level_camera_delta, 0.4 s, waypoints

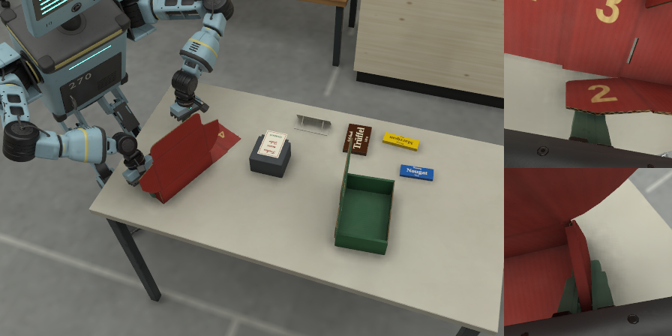R -444 1418 1027, 32 89 -32, -70 0 -71, 9. L -354 1412 1321, -13 99 -11, -69 -17 -71, 0. Base. Camera 1445, -6 78 62, 100 7 0

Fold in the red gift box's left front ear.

R500504499498500498491 L542500465500500500501 B500500500
